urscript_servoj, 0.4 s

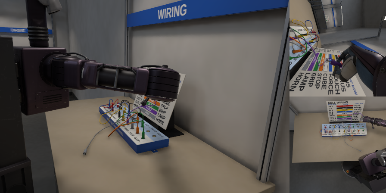R joints 88 71 -103 120 -14 -3 57, 514 -141 236, 74 24 -63, 13 87 48, 1, tips 13 28 90, 16 47 91, 6 38 53, -9 36 47, -18 35 43. Torso joints 694. Base. Camera -251 -798 481, 71 66 -25, 69 -73 3
servoj([1.5322, 1.2466, -1.8024, 2.0972, -0.2477, -0.0487, 0.9982])
rq_move(250)
set_thumb([0.013, 0.028, 0.090])
set_index([0.016, 0.047, 0.091])
set_middle([0.006, 0.038, 0.053])
set_ring([-0.009, 0.036, 0.047])
set_little([-0.018, 0.035, 0.043])
set_torso([0.694])
set_base([0.000, 0.000, 0.0000])

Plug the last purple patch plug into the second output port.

servoj([1.1910, 1.2278, -1.4566, 1.9597, -0.3375, 0.2513, 0.8139])
rq_move(255)
set_thumb([0.017, 0.046, 0.080])
set_index([0.019, 0.029, 0.078])
set_middle([0.005, 0.037, 0.053])
set_little([-0.018, 0.035, 0.042])
set_base([0.000, 0.000, 0.0001])
